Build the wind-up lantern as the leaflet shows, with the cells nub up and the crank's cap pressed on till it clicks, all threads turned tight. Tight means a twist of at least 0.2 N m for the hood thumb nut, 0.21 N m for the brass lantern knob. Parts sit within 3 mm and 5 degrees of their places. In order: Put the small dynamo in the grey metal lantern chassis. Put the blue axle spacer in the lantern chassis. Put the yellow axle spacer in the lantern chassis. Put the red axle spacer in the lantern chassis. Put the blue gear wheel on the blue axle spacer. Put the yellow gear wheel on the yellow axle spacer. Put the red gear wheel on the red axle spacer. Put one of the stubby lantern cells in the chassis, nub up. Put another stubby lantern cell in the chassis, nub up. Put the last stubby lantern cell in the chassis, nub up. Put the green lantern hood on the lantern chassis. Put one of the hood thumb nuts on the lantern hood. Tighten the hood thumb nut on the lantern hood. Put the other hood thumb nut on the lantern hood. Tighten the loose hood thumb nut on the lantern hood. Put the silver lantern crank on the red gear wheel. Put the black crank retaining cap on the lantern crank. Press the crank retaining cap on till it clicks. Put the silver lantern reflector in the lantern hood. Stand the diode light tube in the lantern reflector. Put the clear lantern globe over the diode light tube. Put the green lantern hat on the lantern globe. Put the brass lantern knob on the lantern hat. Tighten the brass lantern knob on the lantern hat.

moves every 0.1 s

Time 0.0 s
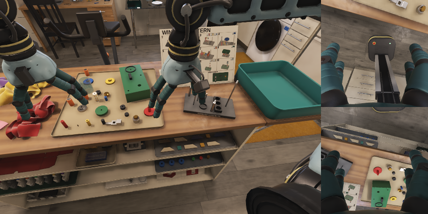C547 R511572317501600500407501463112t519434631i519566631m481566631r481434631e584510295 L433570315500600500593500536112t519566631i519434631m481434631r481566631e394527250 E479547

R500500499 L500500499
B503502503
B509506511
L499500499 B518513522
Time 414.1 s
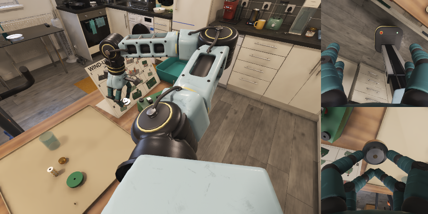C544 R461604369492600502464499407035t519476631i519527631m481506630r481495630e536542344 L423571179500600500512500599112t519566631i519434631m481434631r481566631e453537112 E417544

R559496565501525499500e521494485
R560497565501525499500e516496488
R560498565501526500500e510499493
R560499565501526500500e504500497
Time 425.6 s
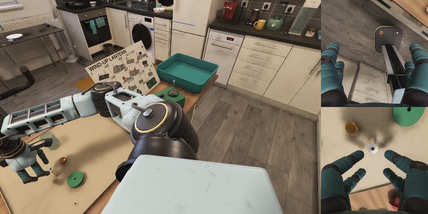C544 R391637307501600500553500415033t519475631i519524631m481524631r481476631e461578336 L424571179500600500512500599112t519566631i519434631m481434631r481566631e454537112 E417544

R501503501500500501500
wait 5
R501500501
hold
hold
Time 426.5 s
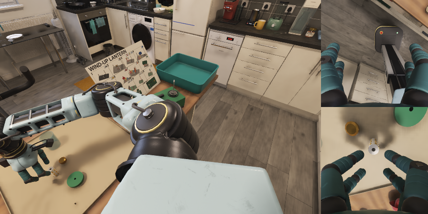C544 R391638307500600500553500415033t519475631i519524631m481524631r481476631e462578336 L424571179500600500512500599112t519566631i519434631m481434631r481566631e454537112 E417544

R501499501
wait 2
R501507500
R502514501499500500500
R502518501
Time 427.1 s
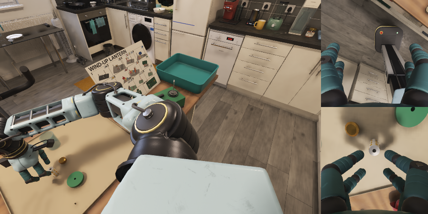C544 R391639307500600500553500415033t519475631i519524631m481524631r481476631e462579336 L424571179500600500512500599112t519566631i519434631m481434631r481566631e454537112 E417544

R502516501
R501511500
hold
hold
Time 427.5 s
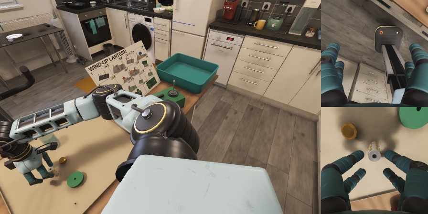C544 R391644308500600499553499415033t519475631i519524631m481524631r481476631e462580336 L424571179500600500512500599112t519566631i519434631m481434631r481566631e454537112 E417544

Rt500505500i500495500m500495500r500505500
hold
Rt500505500i500495500m500495500r500505500
Rt500505500i500495500m500495500r500505500
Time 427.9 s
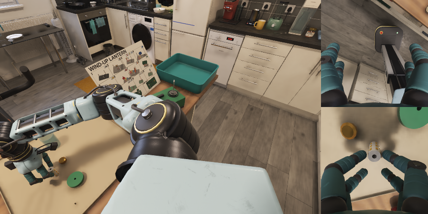C544 R391644308500600499553499415024t519480631i519520631m481520631r481480631e462580336 L424571179500600500512500599112t519566631i519434631m481434631r481566631e454537112 E417544

Rt500505500i500495500m500495500r500505500
Rt500505500i500495500m500495500r500505500
Rt500505500i500495500m500495500r500505500
Rt500500499i500500499m500495500r500505500
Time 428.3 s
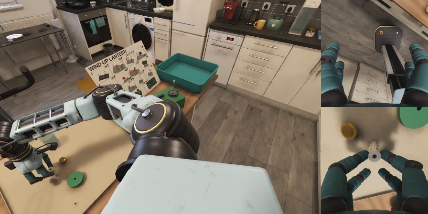C544 R391644308500600499553499415016t519484632i519517632m481514631r481485631e462580336 L424571179500600500512500599112t519566631i519434631m481434631r481566631e454537112 E417544

Rt500499499i500500499m500495500r500505500
Rm500495500r500505500
Rm500495500r500505500
Rm500495500r500505500
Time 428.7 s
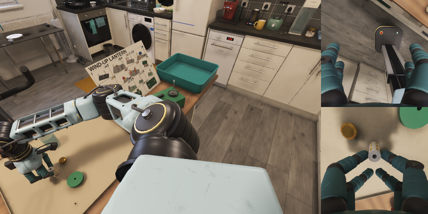C544 R391644308500600499553499415018t519483631i519517631m481509631r481491631e462580336 L424571179500600500512500599112t519566631i519434631m481434631r481566631e454537112 E417544

Rm500495500r500505500
Rt500503499i500494498m500495497r500504498
Rt500507498i500488496m500490494r500510495
Rt500510496i500484493m500485491r500515491
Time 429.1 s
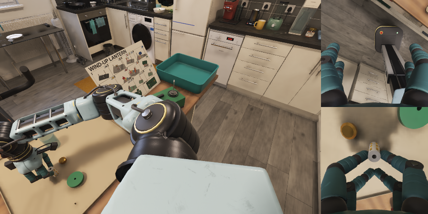C544 R391644308500600499553499415015t519484630i519515630m481506631r481494631e462580336 L424571179500600500512500599112t519566631i519434631m481434631r481566631e454537112 E417544

Ri500485494r500514492
Rt500510496
Rr500514493
hold
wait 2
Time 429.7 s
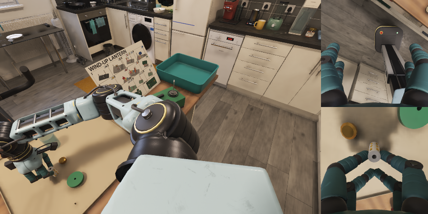C544 R391644308500600499553499415013t519485630i519515630m481505630r481494630e462580336 L424571179500600500512500599112t519566631i519434631m481434631r481566631e454537112 E417544

R502482501
R504464503500501500500
R511443509500504500500
R519433517500507500500
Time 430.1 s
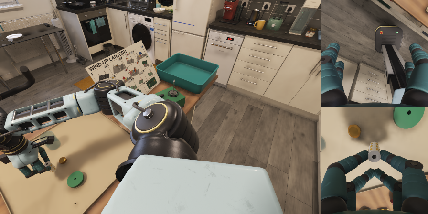C544 R392635308500600499552499415013t519485630i519515630m481505630r481494630e463577338 L424571179500600500512500599112t519566631i519434631m481434631r481566631e454537112 E417544

R530431528500512500500
R539436537500516500500
R547445545500519499500
R553454551500521499500
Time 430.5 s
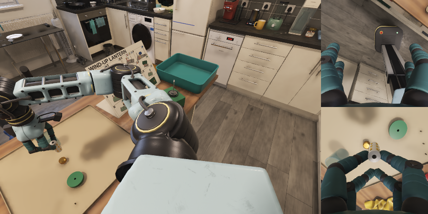C544 R404613320498600500536500407013t519485630i519515630m481505630r481494630e474569347 L424571179500600500512500599112t519566631i519434631m481434631r481566631e454537112 E417544

R557462555500523498500
R559468556500524499500
R561474557500525498500
R562478558500525499500
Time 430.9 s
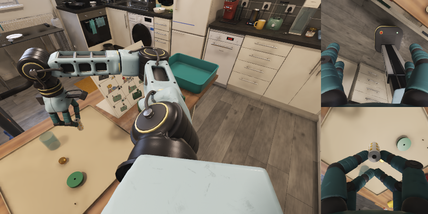C544 R422603338499600500511500401013t519485630i519515630m481505630r481494630e494559354 L424571179500600500512500599112t519566631i519434631m481434631r481566631e453537112 E417544

R563481559499525499500
R563484559500525499500e566467493
R564486559500526499500e561470487
R564488559500526499500
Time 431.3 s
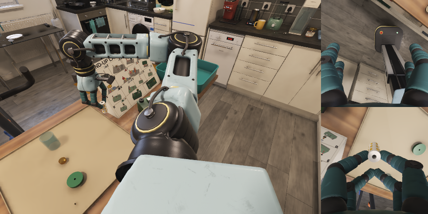C544 R442598357499600500483500401013t519485630i519515630m481505630r481494630e516548353 L423571179500600500512500599112t519566631i519434631m481434631r481566631e453537112 E417544

R564491559500526499500
R564492559500525499500
R564493558500525499500
R565494558501525499500e529490483
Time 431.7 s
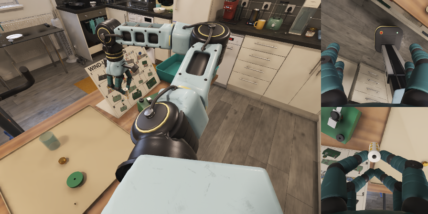C544 R462596376499600499456499410013t519485630i519515630m481505630r481494630e531541346 L423571179500600500512500599112t519566631i519434631m481434631r481566631e453537112 E417544

R565496557501525499500e524494485
R566497558501525499500e517496489
R566498558501525499500e512498492
R566499557501525499500
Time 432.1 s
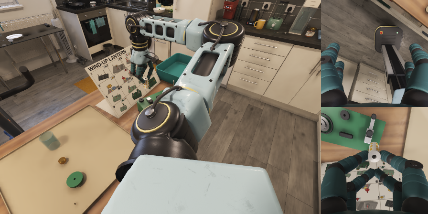C544 R480595392499600499436499423013t519485630i519515630m481505630r481494630e538539342 L423571179500600500512500599112t519566631i519434631m481434631r481566631e453537112 E417544

R566501557501525499500
R565502556501525499500
R563504554501524499500
R558506549501522499500
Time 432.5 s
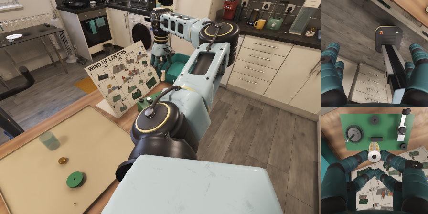C544 R503596412499600499416499446013t519485630i519515630m481505630r481494630e536540343 L423571179500600500512500599112t519566631i519434631m481434631r481566631e453537112 E417544

R547508540501518499500
R535509529501514499500
R521507517
hold
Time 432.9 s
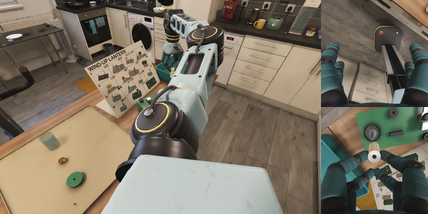C544 R514599422499600499409498459013t519485630i519515630m481505630r481494630e530543347 L423571179500600500512500599112t519566631i519434631m481434631r481566631e453537111 E417544

R504501502
hold
R501499499501500499500
hold
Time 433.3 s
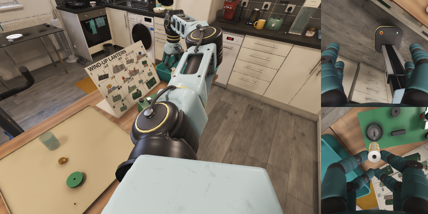C544 R514599422500600500408500460013t519485630i519515630m481505630r481494630e529543347 L423571179500600500512500599112t519566631i519434631m481434631r481566631e453537112 E417544

hold
R500499499
hold
R501500498
R503502493
R505504487
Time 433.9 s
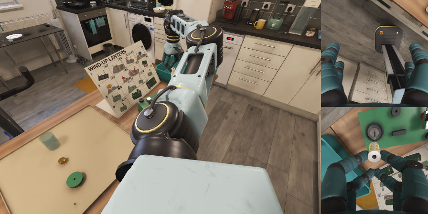C544 R514599422500600500408500460013t519485630i519515630m481505630r481494630e530543347 L423571179500600500512500599112t519566631i519434631m481434631r481566631e453537112 E417544

R505503487
hold
hold
hold
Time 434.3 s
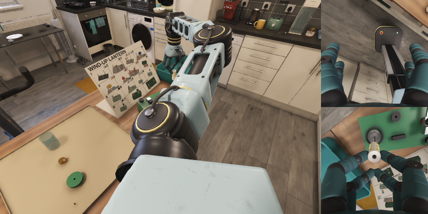C544 R515600419500600500409500460013t519485630i519515630m481505630r481494630e534542345 L423571179500600500512500599112t519566631i519434631m481434631r481566631e453537112 E417544

hold
hold
hold
R501499498
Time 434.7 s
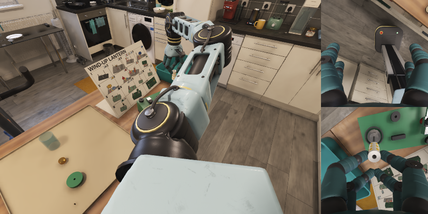C544 R515600419500600500409500460013t519485630i519515630m481505630r481494630e534542345 L423571179500600500512500599112t519566631i519434631m481434631r481566631e453537111 E417544

R501499497e502503500
R501499497
hold
hold
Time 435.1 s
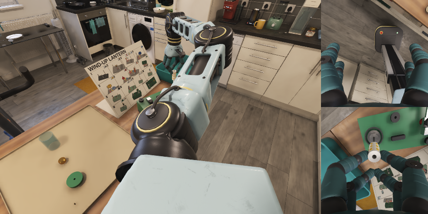C544 R515600419500600500409500460013t519485630i519515630m481505630r481494630e535543345 L423571179500600500512500599112t519566631i519434631m481434631r481566631e453537112 E417544

hold
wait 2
R500500500
R500502500
R500503499
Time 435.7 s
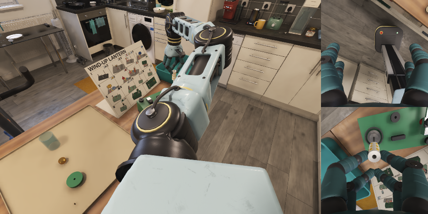C544 R515600419500600500408500460013t519485630i519515630m481505630r481494630e534543345 L423571179500600500512500599112t519566631i519434631m481434631r481566631e453537112 E417544

R501504499
R501504498
hold
R501501499
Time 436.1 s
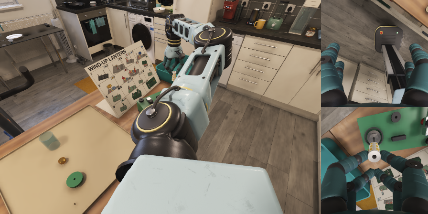C544 R515602419500600500409500460013t519485630i519515630m481505630r481494630e534543345 L423571179500600500512500599112t519566631i519434631m481434631r481566631e453537112 E417544

R501500499
hold
hold
hold
R501513499
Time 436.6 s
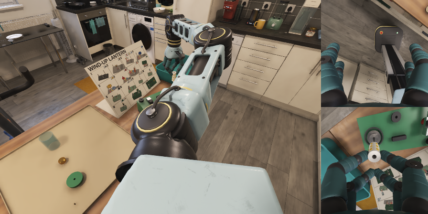C544 R515602419500600500409500460013t519485630i519515630m481505630r481494630e534543345 L423571179500600500512500599112t519566631i519434631m481434631r481566631e453537112 E417544

R501528499
R501541499
R500544499
R500538499
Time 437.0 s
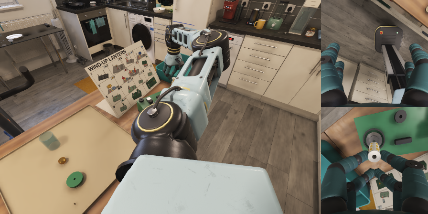C544 R516611419500600500408500460013t519485630i519515630m481505630r481494630e534546346 L423571179500600500512500599112t519566631i519434631m481434631r481566631e453537112 E417544

R500529498
R500517498
hold
hold
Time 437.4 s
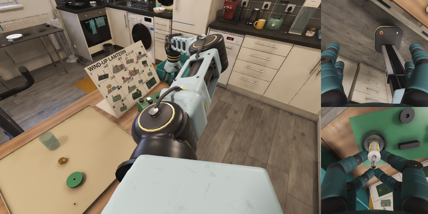C544 R515621419500600500408500460013t519485630i519515630m481505630r481494630e533548346 L423571179500600500512500599112t519566631i519434631m481434631r481566631e453537111 E417544

hold
hold
Rt500507498i500489496m500489495r500511495
Rt500502499i500496499m500496498r500504498
Rt500499500i500501500m500501500r500499500
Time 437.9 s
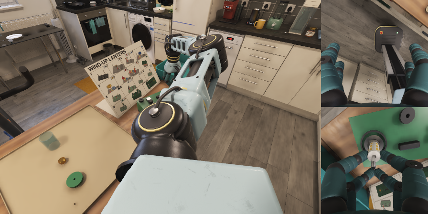C544 R515621419500600500409500460015t519484630i519515630m481506630r481494630e533548346 L423571179500600500512500599112t519566631i519434631m481434631r481566631e453537112 E417544

Rt500497500i500503500m500503500r500497500
Rt500496500i500505500m500505500r500495500
Rt500492500i500508500m500514500r500487500
Rt500494500i500504500r500487500
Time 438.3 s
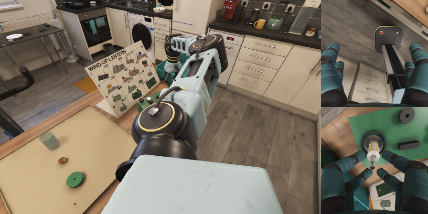C544 R515621419500600500409500460024t519479630i519520630m481512631r481488631e533548346 L423571179500600500512500599112t519566631i519434631m481434631r481566631e453537112 E417544

Rt500499500
R501497499t500497500i500505500m500510500r500490500
R501483499t500488501i500514501m500516501r500484501e503497498
R501466499e505494497
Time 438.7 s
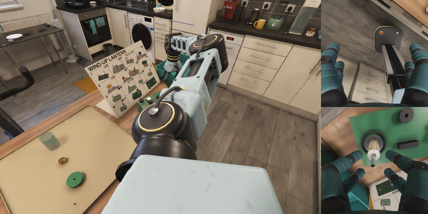C544 R515620419500600500409500460037t519472631i519526631m481526631r481474631e533548346 L423571179500600500512500599112t519566631i519434631m481434631r481566631e453537112 E417544

R501455498t500492500
R500454497m500504500
R490464492500498500500
R477474486500494500500
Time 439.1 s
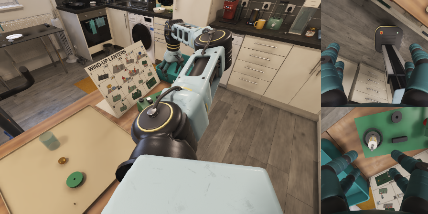C544 R515606418500600500409500459054t519465631i519535631m481535632r481465632e535545345 L423571179500600500512500599112t519566631i519434631m481434631r481566631e453537112 E417544

R458484476500489500500
R442489467500486501500
R432492461499483501500
R427494457499482501500e495497502
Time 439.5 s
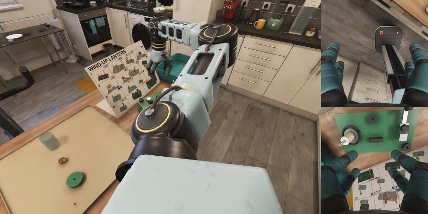C544 R496602409500600501416501445054t519465631i519535631m481535632r481465632e536541343 L423571179500600500512500599112t519566631i519434631m481434631r481566631e453537112 E417544

R426496456499482500500e489504507
R425497456499481500500
R425498457499481501500
R424500457499481501500
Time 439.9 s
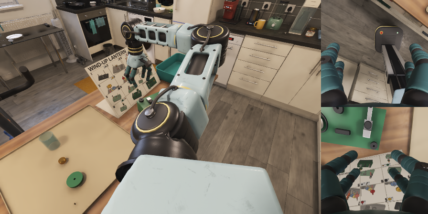C544 R475601397501600500427501431054t519465631i519535631m481535632r481465632e532542346 L423571179500600500512500599112t519566631i519434631m481434631r481566631e453537112 E417544

R425501456500481501500
R425502456500482501500
R425502456500481501500
R425503457499482501500
